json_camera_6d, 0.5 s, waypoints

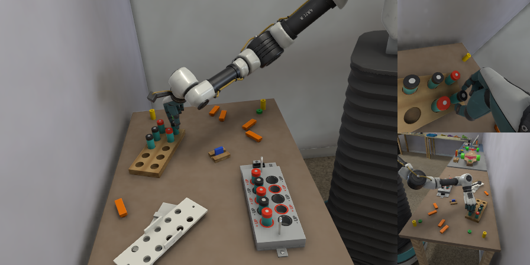R -90 -35 1164, 10 83 55, -47 -45 76, 20, tips 15 22 124, 15 72 126, 6 43 74, -10 40 66, -22 40 59. Base. Camera 667, -10 -83 -55
{"arm": {"position": [-0.090, -0.035, 1.164], "rotation": [-0.879, 0.332, -0.342, -0.467, -0.449, 0.762], "gripper": 0.020, "thumb": [0.015, 0.022, 0.124], "index": [0.015, 0.072, 0.126], "middle": [0.006, 0.043, 0.074], "ring": [-0.010, 0.040, 0.066], "little": [-0.022, 0.040, 0.059]}, "base": [0.000, 0.000, 0.000]}

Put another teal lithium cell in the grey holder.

{"arm": {"position": [-0.090, -0.036, 1.164], "rotation": [-0.879, 0.332, -0.343, -0.467, -0.449, 0.762], "gripper": 0.008, "thumb": [0.015, 0.030, 0.124], "index": [0.015, 0.060, 0.125], "middle": [0.006, 0.044, 0.073], "ring": [-0.010, 0.040, 0.066], "little": [-0.022, 0.040, 0.059]}, "base": [0.000, 0.000, 0.000]}
